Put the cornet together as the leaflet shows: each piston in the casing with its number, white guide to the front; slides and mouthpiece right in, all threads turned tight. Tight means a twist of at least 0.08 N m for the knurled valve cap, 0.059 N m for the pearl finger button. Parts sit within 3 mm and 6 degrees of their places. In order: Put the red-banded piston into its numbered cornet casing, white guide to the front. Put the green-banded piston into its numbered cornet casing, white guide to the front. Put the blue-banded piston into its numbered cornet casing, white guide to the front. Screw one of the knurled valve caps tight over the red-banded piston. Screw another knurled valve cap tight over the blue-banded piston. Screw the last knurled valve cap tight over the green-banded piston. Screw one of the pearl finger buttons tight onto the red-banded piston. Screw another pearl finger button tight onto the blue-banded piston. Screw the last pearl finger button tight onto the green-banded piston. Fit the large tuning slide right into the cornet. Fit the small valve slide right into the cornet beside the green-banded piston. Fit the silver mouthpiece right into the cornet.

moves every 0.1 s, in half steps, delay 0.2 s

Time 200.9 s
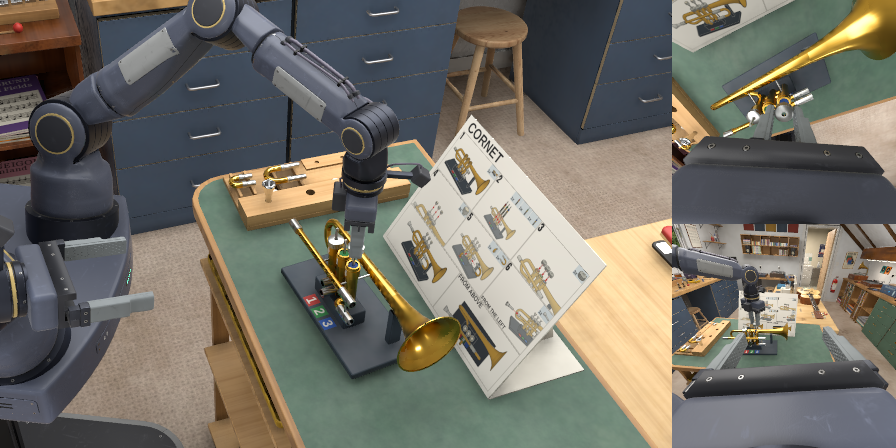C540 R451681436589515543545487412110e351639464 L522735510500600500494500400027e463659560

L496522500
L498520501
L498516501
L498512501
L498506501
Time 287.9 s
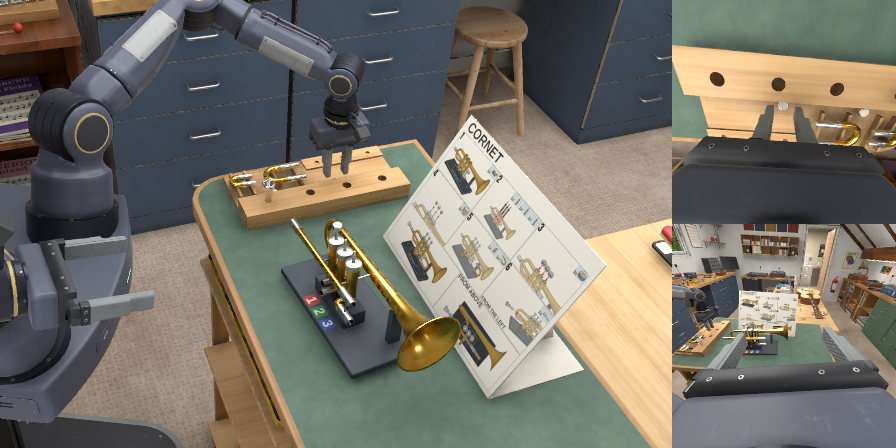C540 R451681437589515543545487412110e352639464 L515770605500600500408500461029e442684620

L499512498
L499506498
hold
hold
L497498499500498500480
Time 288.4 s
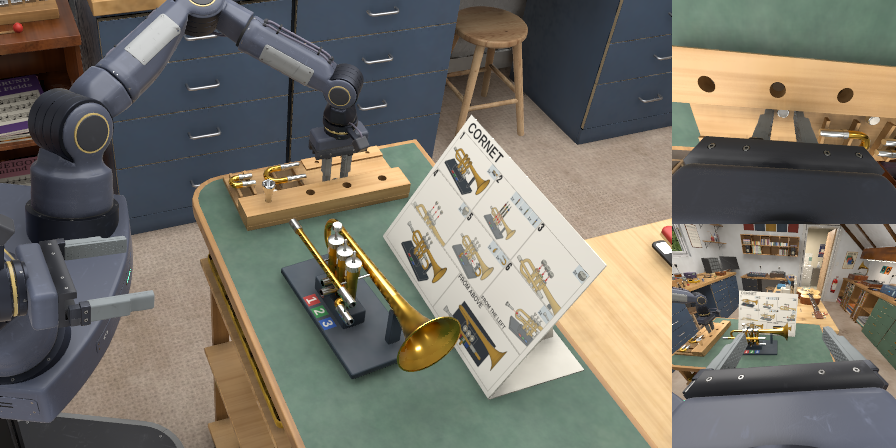C540 R451681437589515543545487412110e352639464 L515775605500600500408500462029e444687621

hold
hold
L499498498
hold
hold
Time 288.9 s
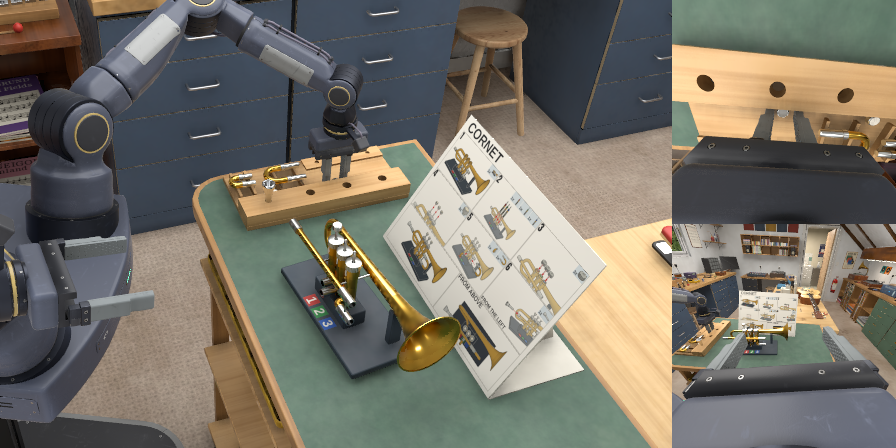C540 R451681437589515543545487412110e352639464 L514775605500600500408500461021e444687621

hold
hold
L499466498
L498430497501494497500e483464496
L501406483504472491500e475444490
L503398467504448483500
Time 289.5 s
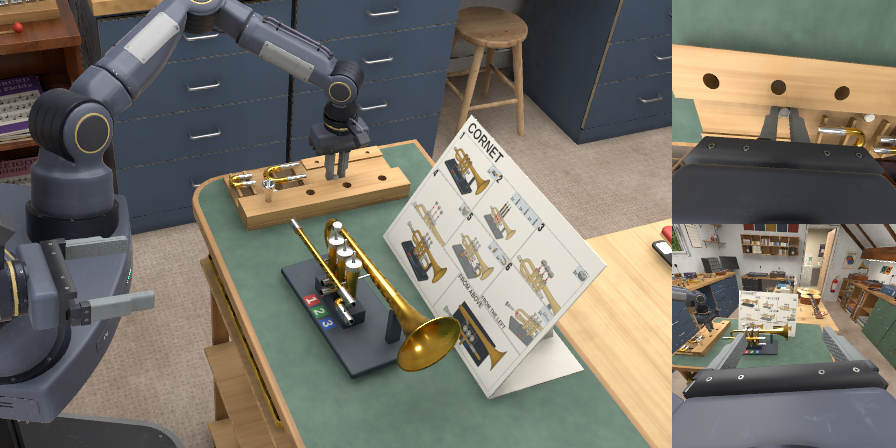C540 R451681437589515543545487412110e352639464 L515770605500600500408500460016e443685620

L508404450502438473500
L511412434499434465500
L510424425493434467500
L509434421486434471500e479444463
L508440412479430478500e493458462
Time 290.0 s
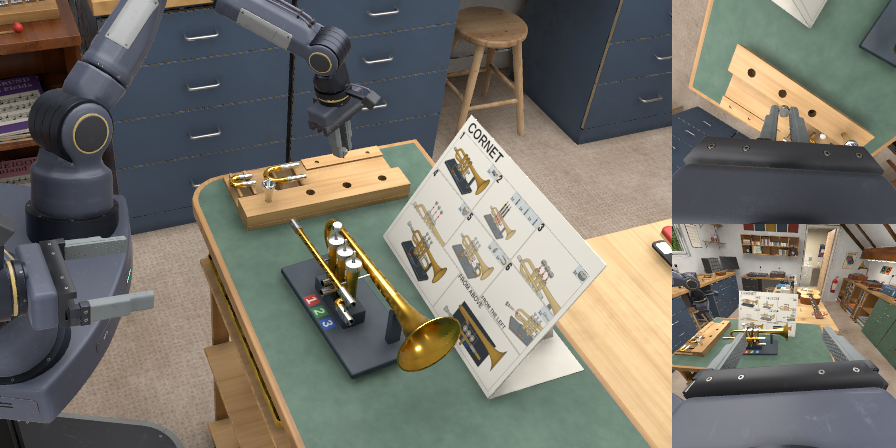C540 R451681437589515543545487412110e351639464 L517746593521597507442518421016e435665614

L508446408473430487500e504468462
L505450407469430491500e513476464
L504454405468430494500e518482465
L505460402467430497500e524486463
L505464400468430499500e528490461
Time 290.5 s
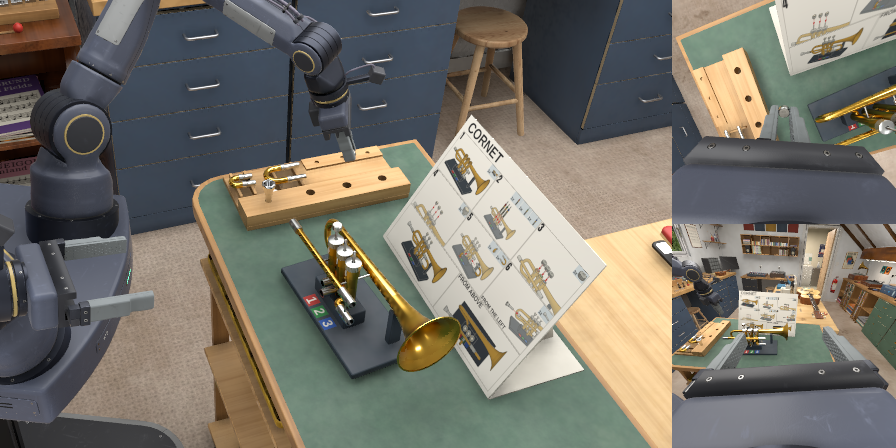C540 R451681436589515543545487412110e351639464 L519730569533594504505502400016e434654603

L504468398468430501500
L504472401469432508500
L501476397475432516500
L499484397480434524500
L497490393486432530500e574528422
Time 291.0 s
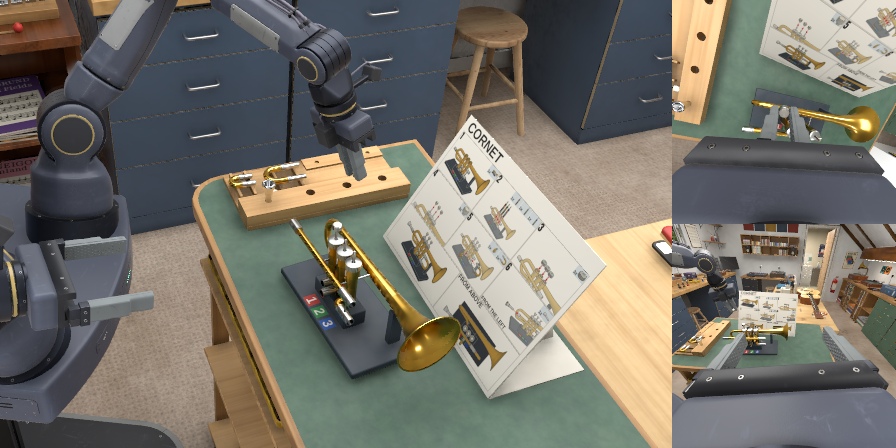C540 R451681436589515543545487412110e351639464 L521722541529596497565478427016e442651592

L495498394493432533500
L497522405498438530500
L498540418501446521500
L498546452502464511500
L497542483499484503500
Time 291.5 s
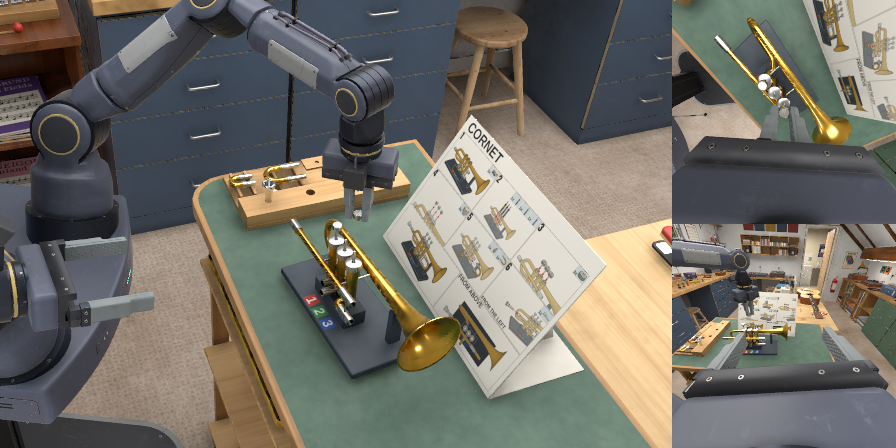C540 R451681436589515543545487412110e351639464 L521724514503600499598497481016e461659570

L498526501
L498508504499498498500
hold
hold
hold
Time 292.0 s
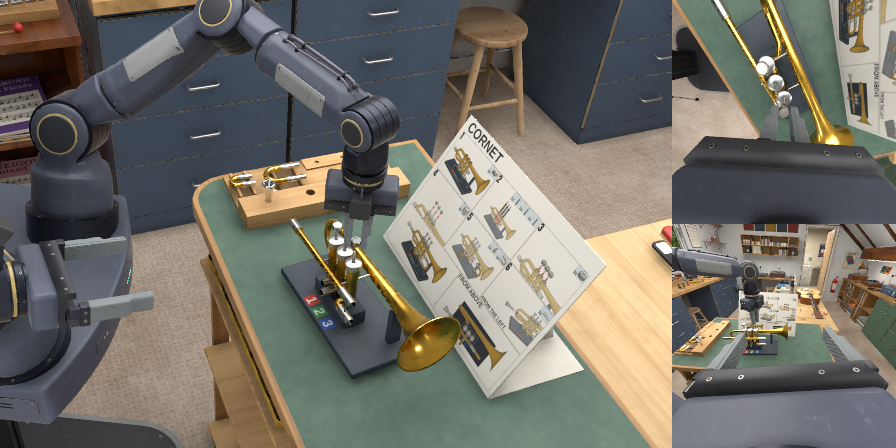C540 R451681436589515543545487412110e351639464 L521731510500600499600500493016e465663564

hold
hold
L499498503
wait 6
L498502501
L498506501
L497508499
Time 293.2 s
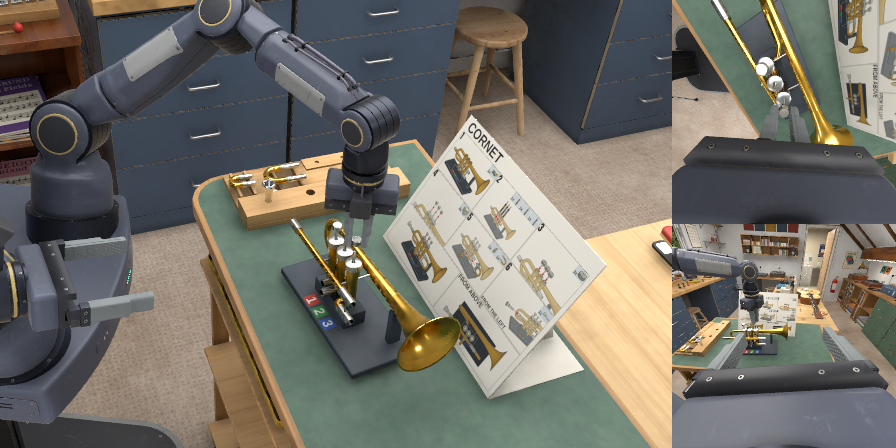C540 R451681436589515543545487412110e351639464 L521731510500600500600500493016e465663564

L497510499
L497510499
L497508499e507508503
L498506501
L498504501
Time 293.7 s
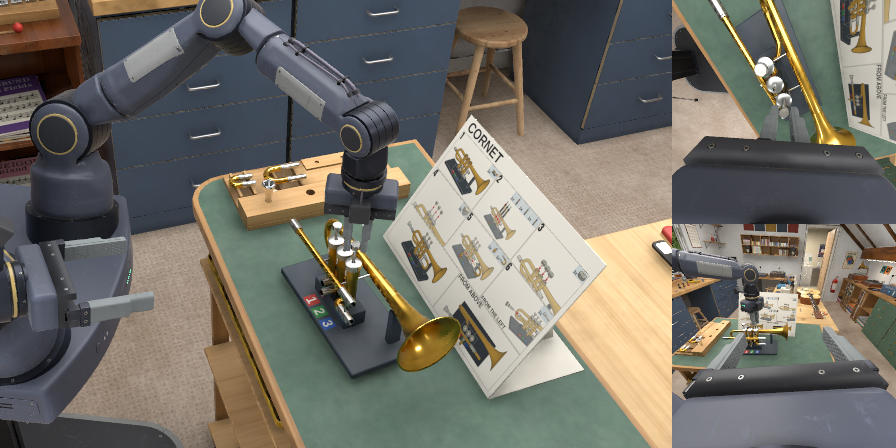C540 R451681436589515543545487412110e351639464 L521734510500600500600500493016e465663564

hold
hold
hold
hold
L497500502501546502500
L496500500501592502500
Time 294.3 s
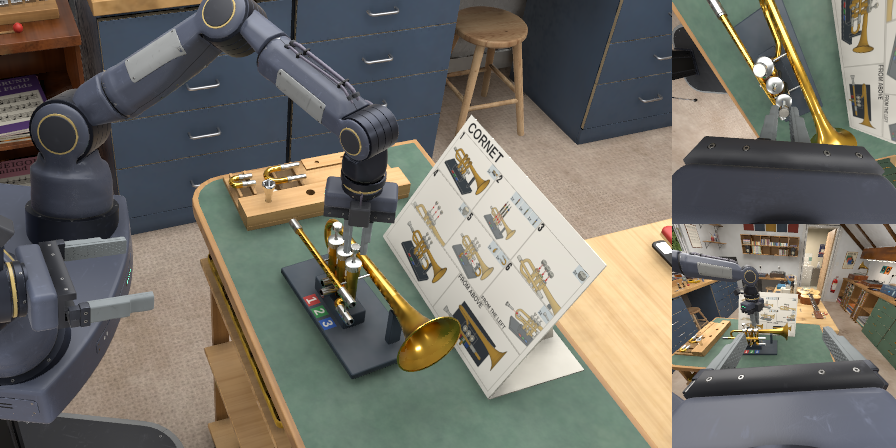C540 R451681436589515543545487412110e351639464 L521735510500600500600500493016e466664564

L497500502500610500500e510518515
L495498503500612500500
L495498503500608500500
L497498502500610500500e511520514
L498500504501610502500
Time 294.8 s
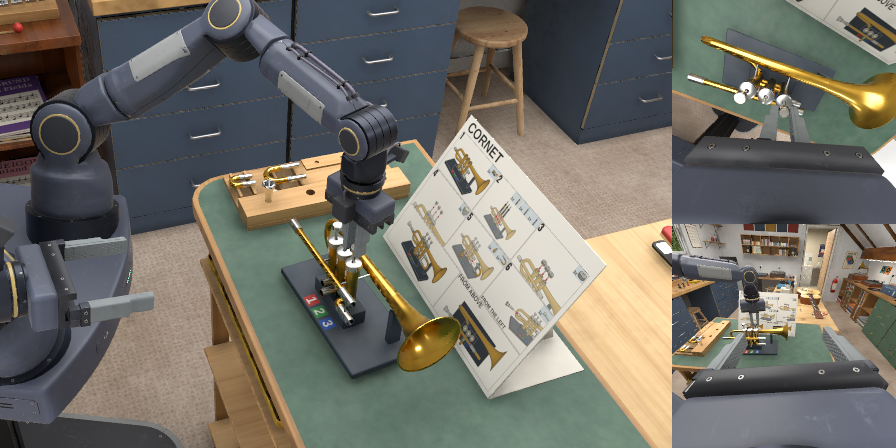C540 R451681436589515543545487412110e351639464 L521735510500600500560500420016e468667567

L498500504501608502500
L498500504500610500500e507520512
L498498504500608500500
L498498504500610500500
L499498503500612500500e509520506
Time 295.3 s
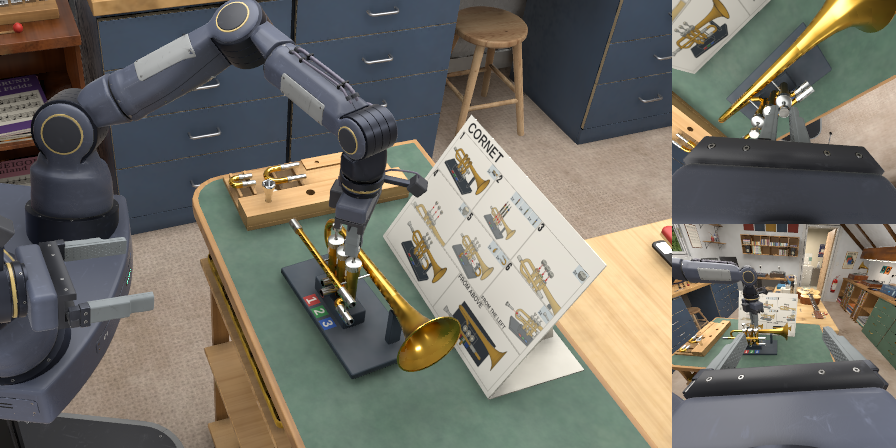C540 R451681436589515543545487412110e352639464 L521735510500600500461500408016e470672570

L499498503500612500500
L501498502502608499500e509520504
L501498502502608499500
L501500502500610500500
L501498502500608500500e507518503
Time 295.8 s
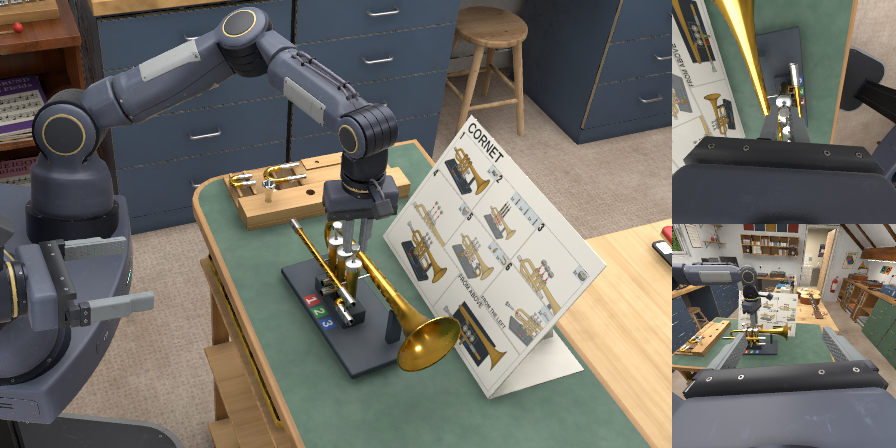C540 R451681436589515543545487412110e351639464 L521735511500600500401500488016e472677572

L500498500500612500500
L500498500500610500500
L500498500500608500500e507518500
L499498498500608500500
L499498498500612500500
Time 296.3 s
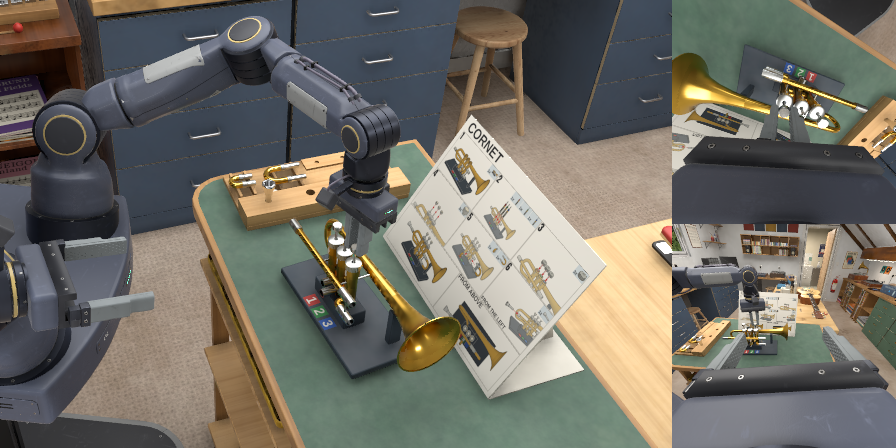C540 R451681436589515543545487412110e351640464 L522735511500600500439500579016e474681573

L497498499500612500500e506516501
L497498499500600500500
L497500499500562500500
hold
L498498501500504500500
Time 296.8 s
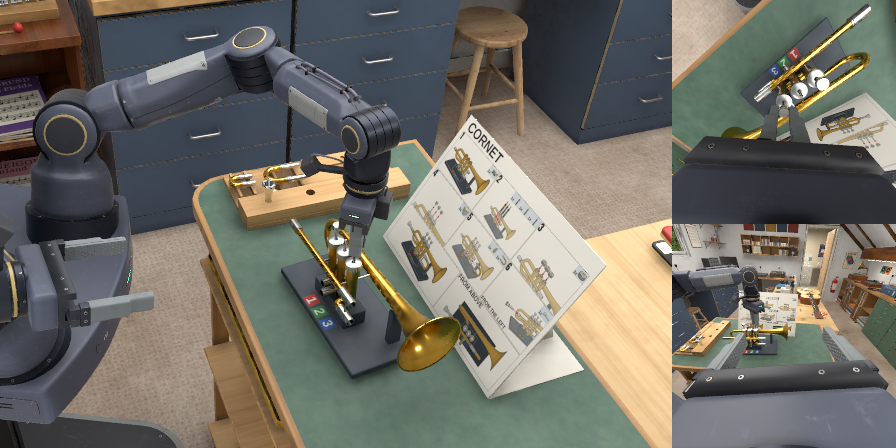C540 R451681436589515543545487412110e351640464 L522735510500600500531500595016e476685573

L498498501
hold
L498498501502502499500
L498498501502516499500
L498498501500530500510
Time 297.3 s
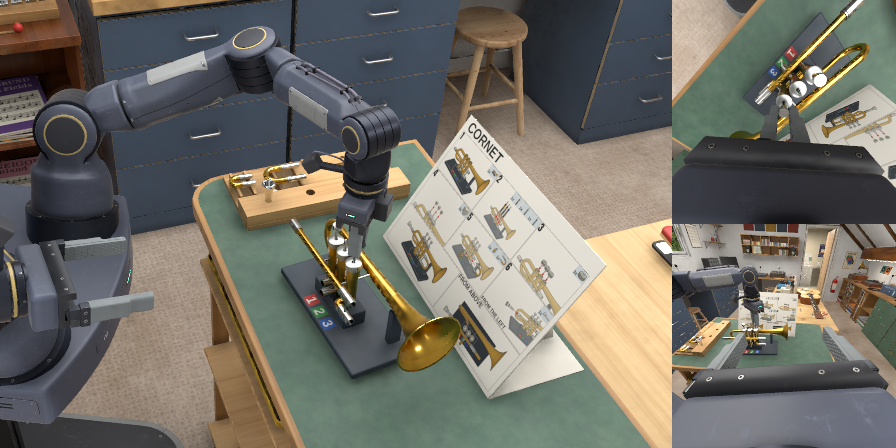C540 R451681436589515543545487412110e351640464 L522735510500600500535500594016e476686573

L498498501500524500508
L498498501500504500500
L497498502500460500500e499502503
L495498503499420498500
L494500502500400500500
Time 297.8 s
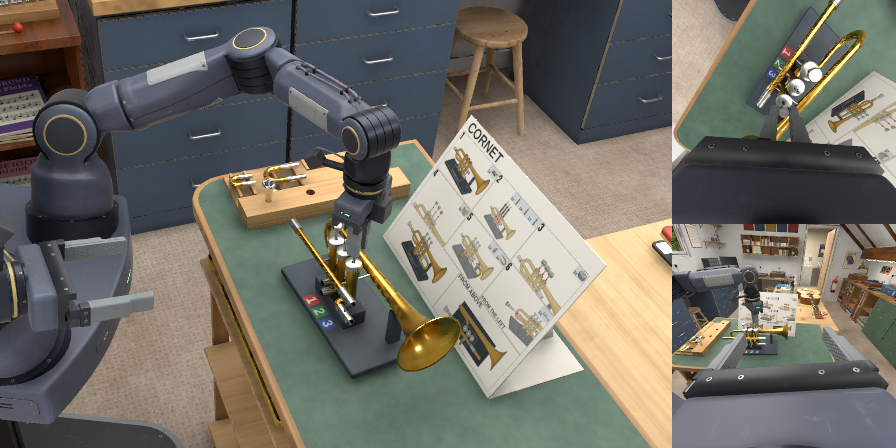C540 R451681436589515543545487412110e351639464 L522735510500600500545500589019e476686572

L496498500500396500500e496488500
L497498499500398500500
L498498501500398500500e496490498
L498498501500398500500
L498498501500396500500
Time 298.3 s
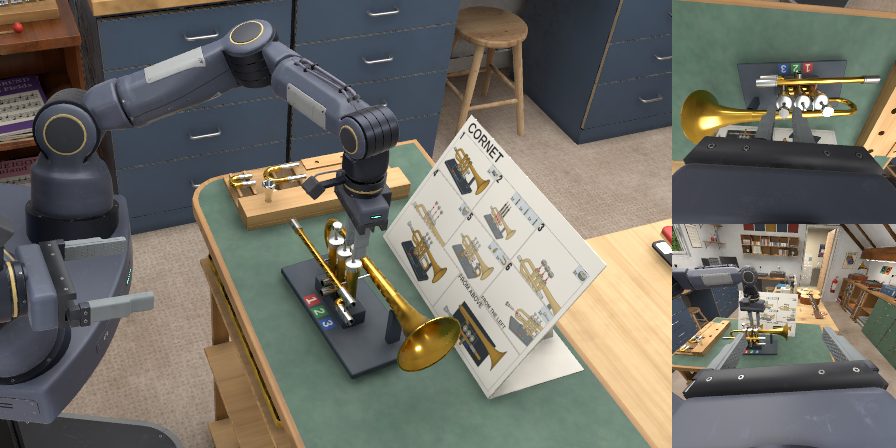C540 R451681436589515543545487412110e352639464 L521735510500600500455500589024e475683573

L497498499500396500500e496488498
L497498499502398499500
L498500501500398500500
L498498501500396500500e493486497
L497498502500396500500
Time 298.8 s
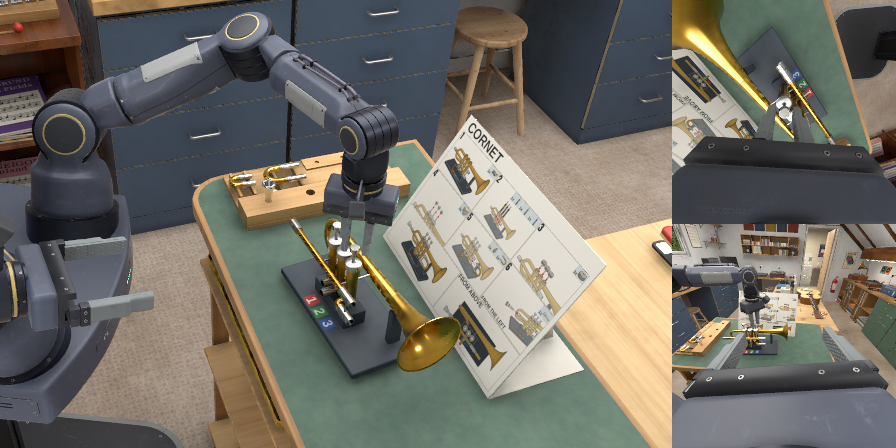C540 R451681436589515543545487412110e352639464 L521735510500600500401500513024e473679572

L497498499500398500500e494486494
L497498499500396500500
L498498501500396500500e494486494
L498498501499400498500
L498498501500398500500
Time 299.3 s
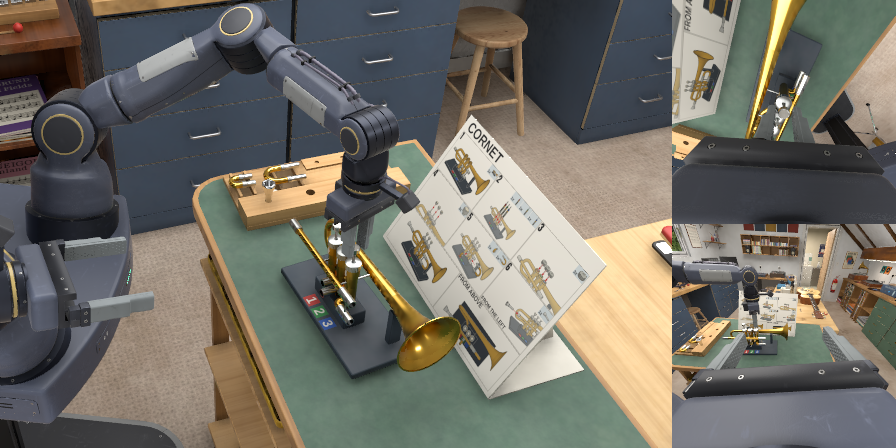C540 R451681436589515543545487412110e351639464 L521735510500600500435500424024e471675570

L498498501500398500500e495488492
L497498499500398500500
L497500502500396500500
L498498501500398500500e493484493
L498498501499400498500
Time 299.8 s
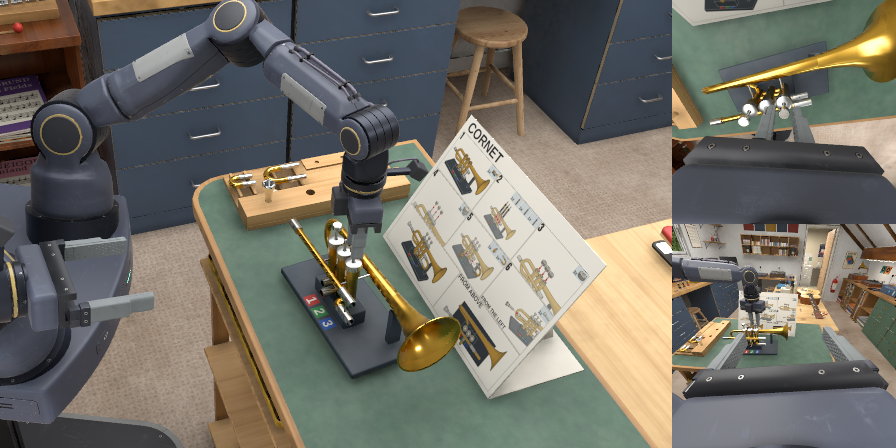C540 R451681436589515543545487412110e351639464 L521735510499600500527500404024e469670569

L498498501500398500500
L497498499500398500500e493488488
L498498501502398499500
L498498501502398499500
L497498499499404498484e492486491
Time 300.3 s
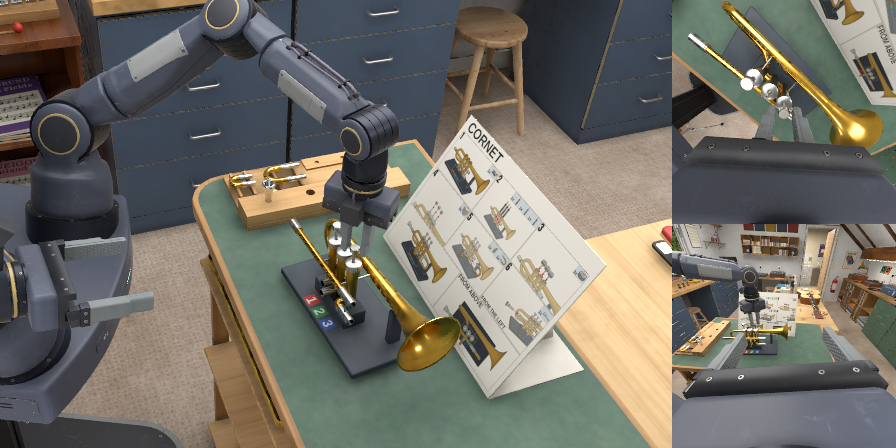C540 R451681436589515543545487412110e352639464 L521735510500600500594500467024e467666566

L497498499499442498500
L499498503500488500500
L498498501500542500500
L498500501500582500500
L498500501500600500500e511518514
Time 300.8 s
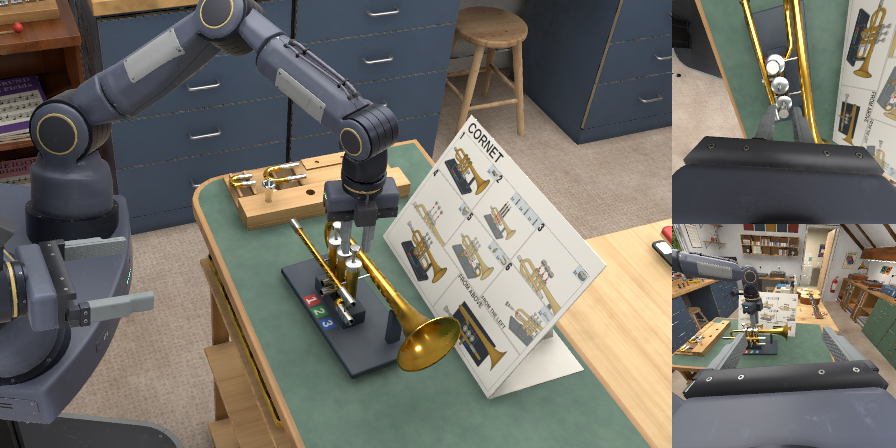C540 R451681436589515543545487412110e351639464 L521735510500600500599500516019e465663564

L498500501500604500500
L498500501500602500500
L497500502500602500500e512520511
L497500502500602500500
L498500501501602502500
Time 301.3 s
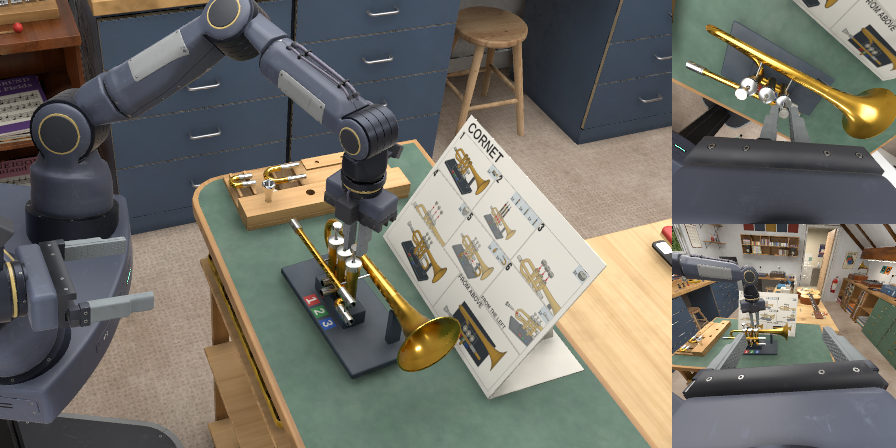C540 R451681436589515543545487412110e352639464 L521735510500600500571500429016e467667567

L498500501501604502500e511522507
L498500501500602500500
L498500501500602500500
L498500501500602500500e509518506
L498498501500602500500
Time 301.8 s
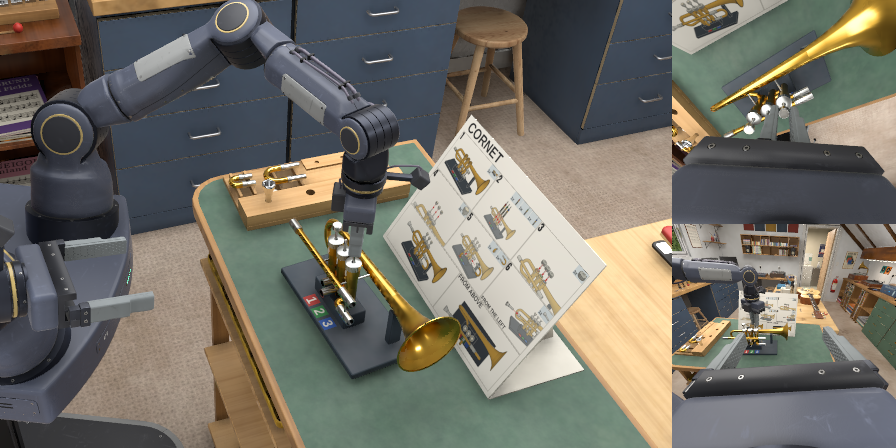C540 R451681436589515543545487412110e351639464 L521735510500600500482500402016e470672569

L498498501500600500500
L498498501500604500500e509520506
L498498501502602499500
L498500501500602500500
L497500499500604500500e506518506
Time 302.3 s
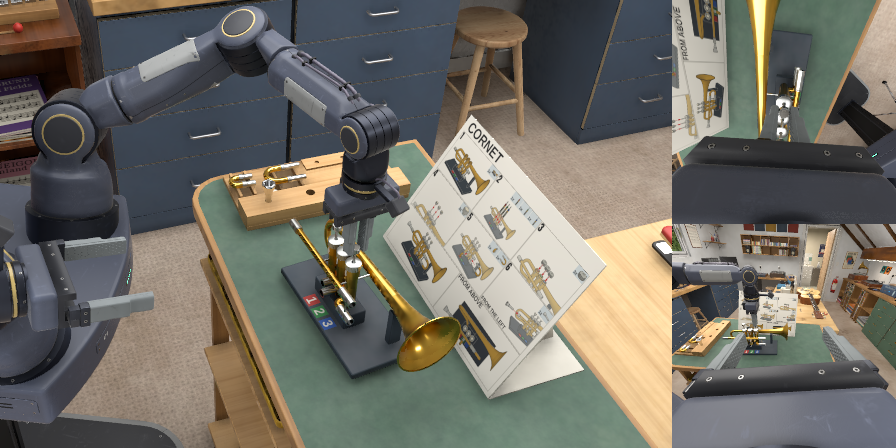C540 R451681436589515543545487412110e351639464 L521735510500600500409499459016e472676571

L498498501500604500500
L498498501500602500500
L498498501500604500500e505516504
L497498502500602500500
L498498501500604500500
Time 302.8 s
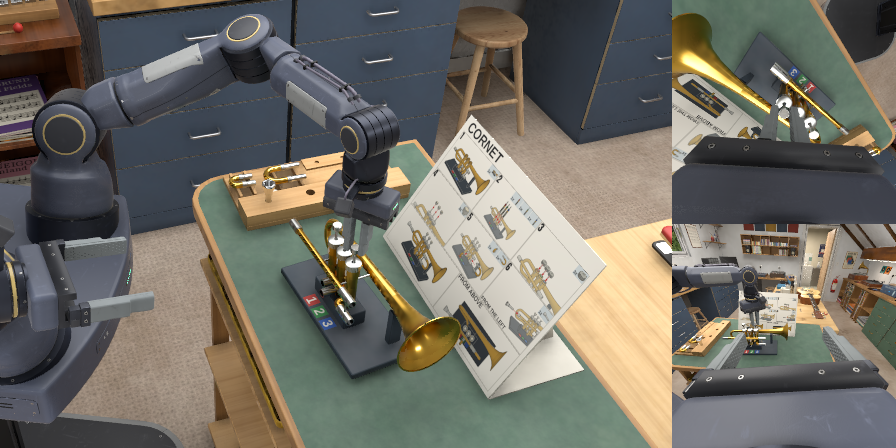C540 R451681436589515543545487412110e352639464 L521735510500600500415500552015e474680572

L497498499500604500500e506514501
L497500499500604500500
L498500501500602500500e505516504
L498498501500602500500
L498498501500596500500
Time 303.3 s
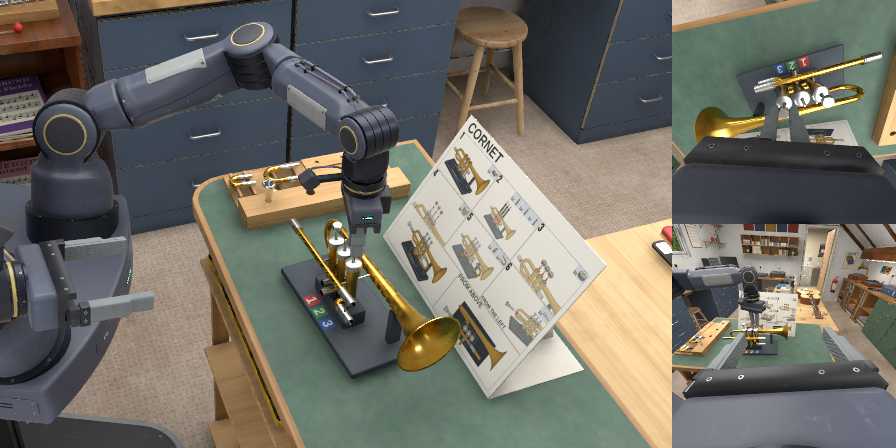C540 R451681436589515543545487412110e351639464 L521735510500600500495500600015e475684573

L498498501500560500500e503510501
hold
hold
L497498502500500500500
L497498502500500500510
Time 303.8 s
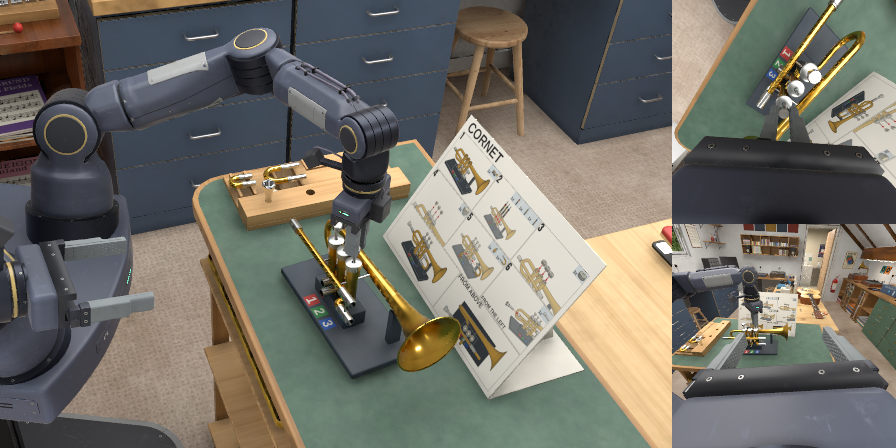C540 R451681436589515543545487412110e351639464 L521735510500600500549500587015e476687573

L498498501500502500508
L497498499502498499500
L497498499502460499500
L498498501500418500500
L498498501500402500500e496492500
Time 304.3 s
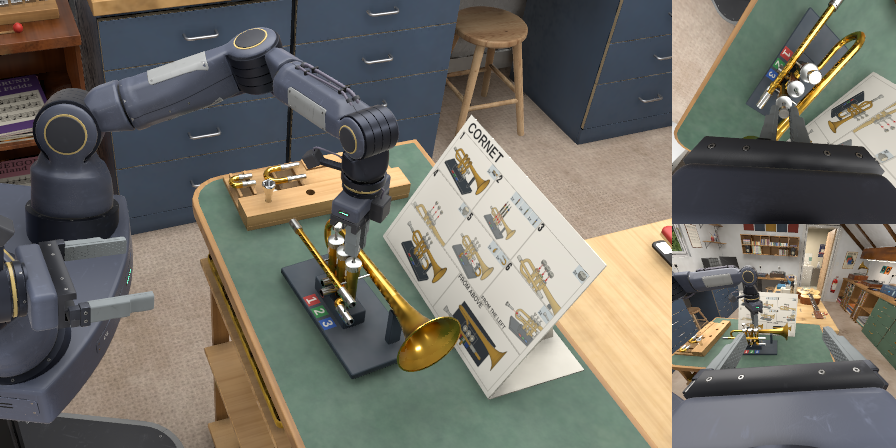C540 R451681436589515543545487412110e351639464 L521735510500600500545500589021e476686573

L498500501500398500500
L497500499500398500500
L498498501499396498500e498488497
L498496501499396498500
L498498501500396500500
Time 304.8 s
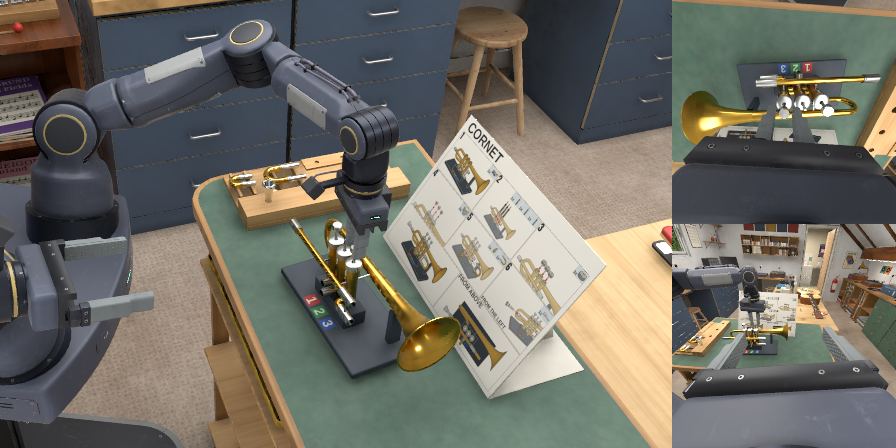C540 R451681436589515543545487412110e351639464 L521735510500600500455500590023e475683573

L497498499500398500500e497490495
L498498501500396500500
L497500502500398500500
L498498501500396500500e495486496
L497498499500398500500
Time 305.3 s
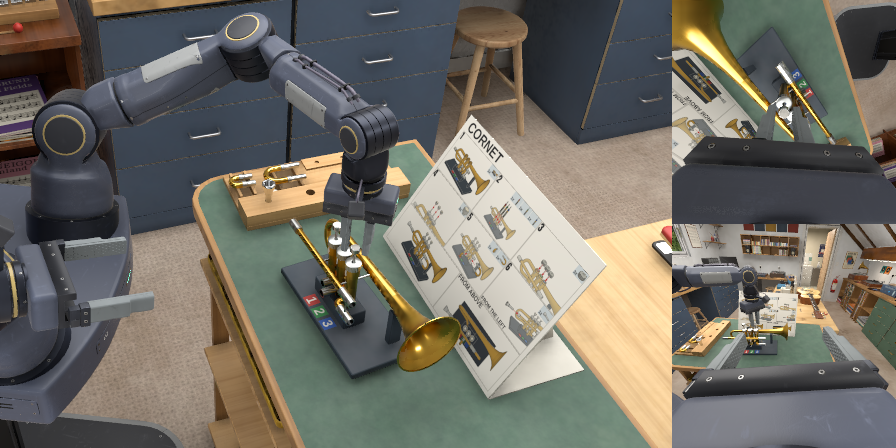C540 R451681436589515543545487412110e351640464 L521735510500600500401500512023e473680572

L498498501500396500500
L498498501500396500500e494486494
L498498501500396500500
L498498501500398500500
L497498499499396498500e494486494
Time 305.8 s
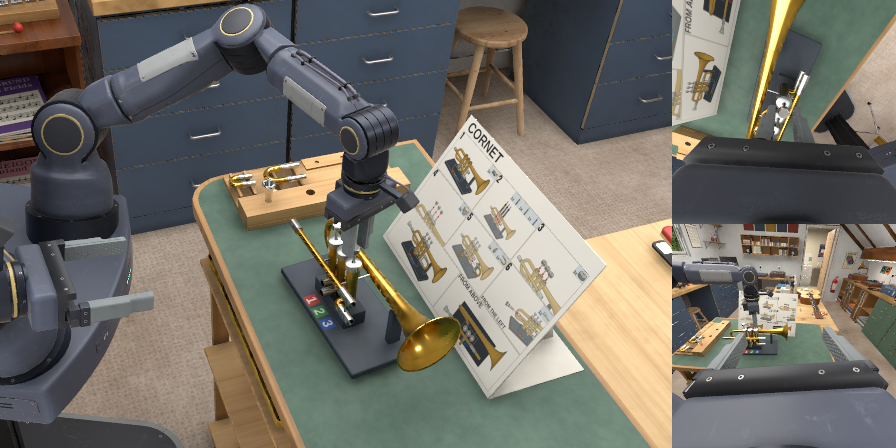C540 R451681436589515543545487412110e351639464 L521735510500600500433500425023e471675571

L497498499499398498500
L498498501500400500500
L498498501500398500500e495486492
L498500501500396500500
L498500501500398500500
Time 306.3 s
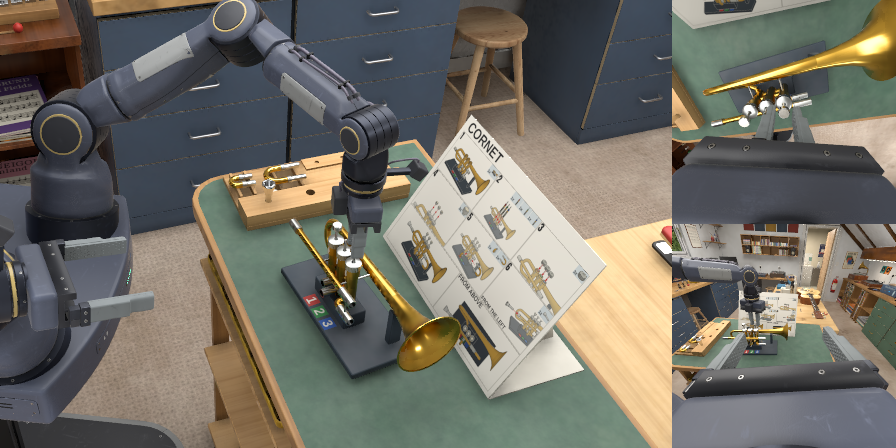C540 R451681436589515543545487412110e351639464 L521735510500600500525500403023e469670569

L498498501500398500500e492486491
L497496499499396498500
L498498501499396498500
L497498502500398500500e491486489
L497498499500404500484
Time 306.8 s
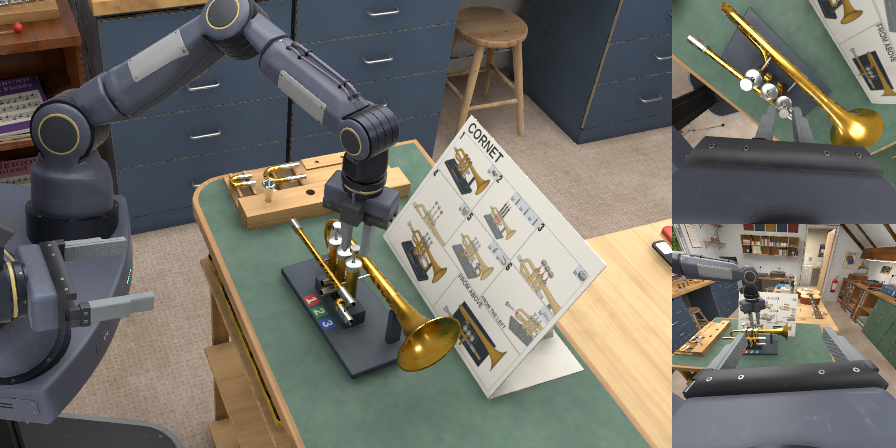C540 R451681436589515543545487412110e352639464 L521735510500600500594500466023e467666566

L498500501500442500500
L498498501500488500500
L498498501500542500500
L498498501500582500500e510516512
L498500501500598500500
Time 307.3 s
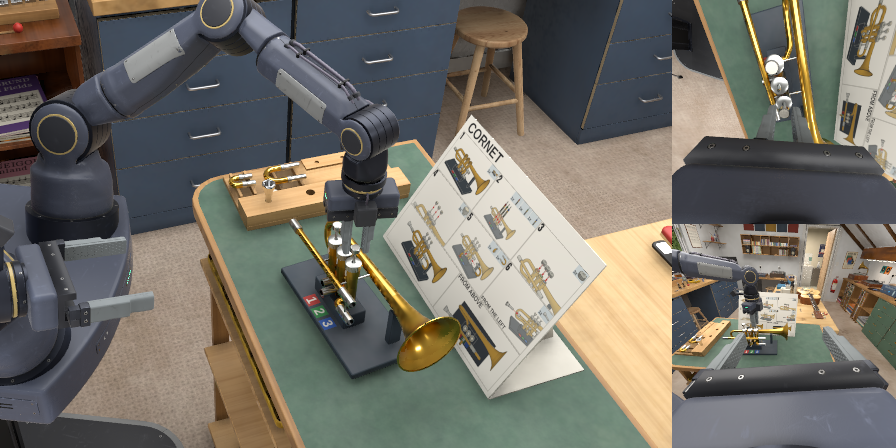C540 R451681436589515543545487412110e351640464 L521735510500600500599500514017e465663564

L498500501500602500500
L498498501500604500500e510518512
L498498501500602500500
L498500501500602500500
L498500501500604500500e509518511
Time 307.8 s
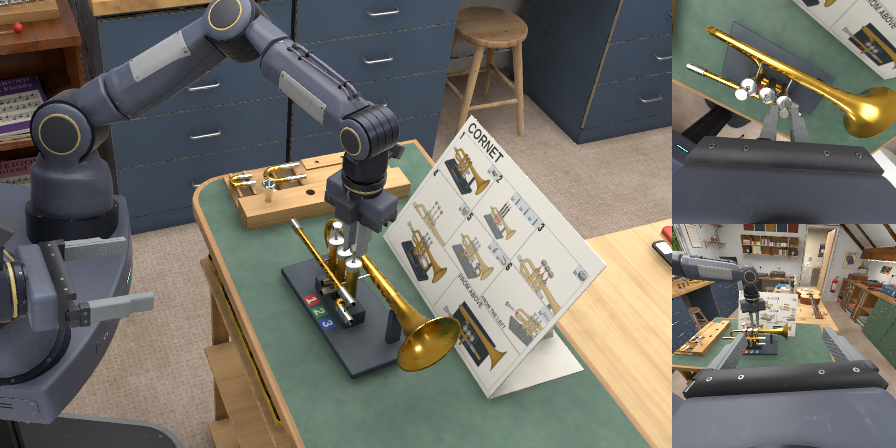C540 R451681436589515543545487412110e351639464 L521735510500600500570500429016e468667567

L498498501500602500500
L498498501500602500500
L498498501500602500500e508520509
L498498501500602500500
L498498501500604500500
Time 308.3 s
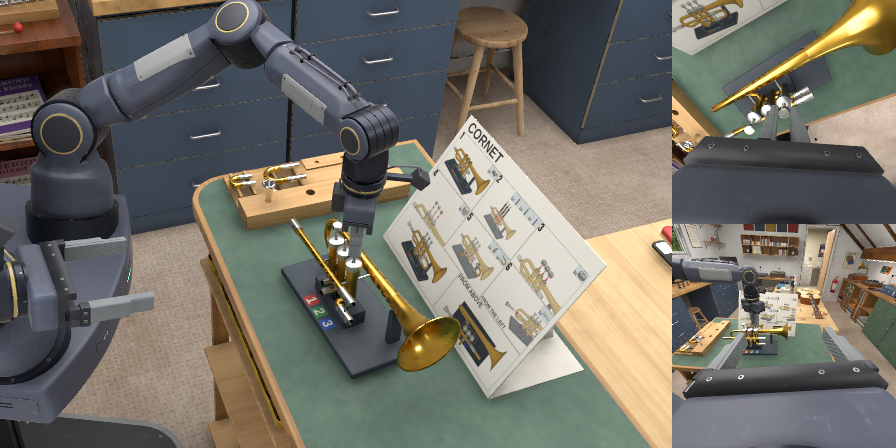C540 R451681436589515543545487412110e352639464 L521735510500600500481500402016e470671569

L498500501500602500500e507518507
L498500501500600500500
L498498501500602500500
L497498499500604500500e508518505
L497498499500604500500
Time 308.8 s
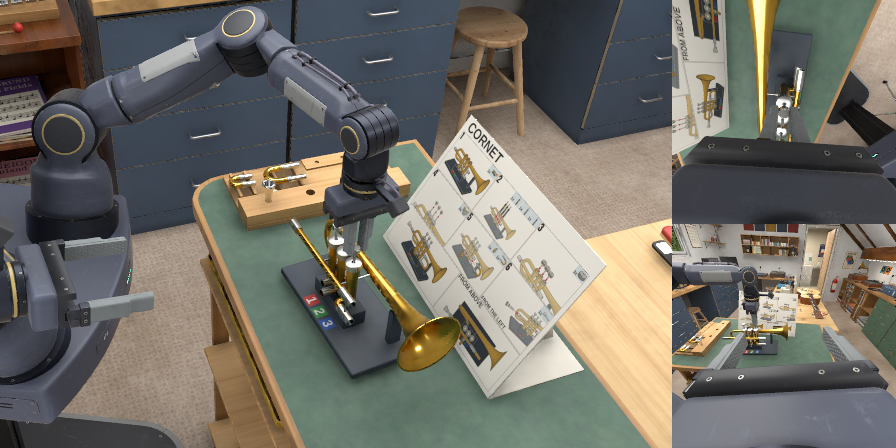C540 R451681436589515543545487412110e351639464 L521735510500600500408500460016e472676571

L498498501500604500500
L498498501500602500500e505516504
L498498501500600500500
L497498502500602500500
L497498502500602500500e505516504
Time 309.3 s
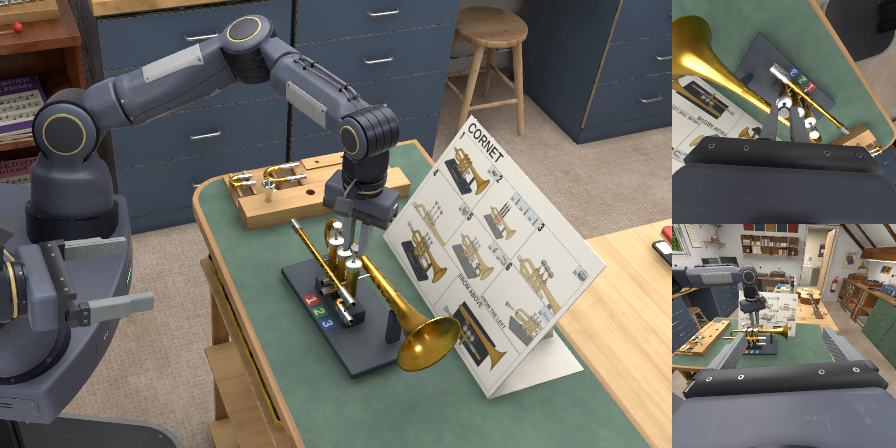C540 R451681436589515543545487412110e352639464 L521735510499600500416500554016e474681572

L498500501500604500500
L498500501500604500500
L498498501500602500500e504514502
L497498502500600500500
L497498502500596500510
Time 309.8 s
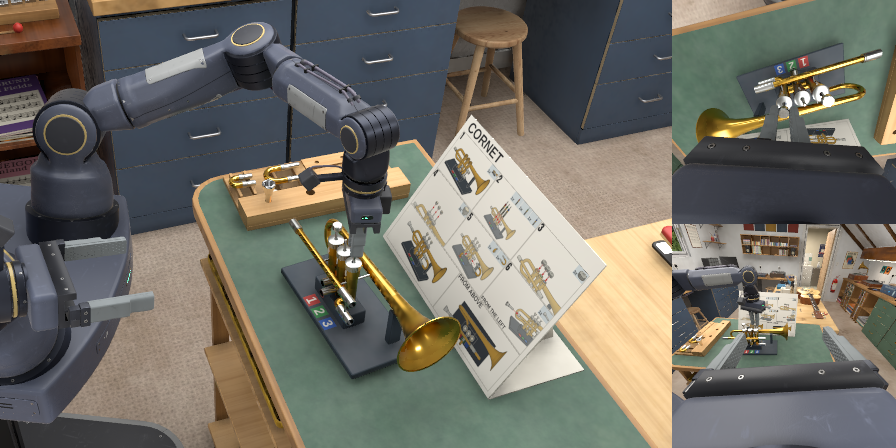C540 R451681436589515543545487412110e351639464 L521735510500600500497500600016e475684573

L498498501502562499507e503508498
L498498501502518499500
L498498501500460500500
L498498501500412500500e497492499
L497498499500392500500
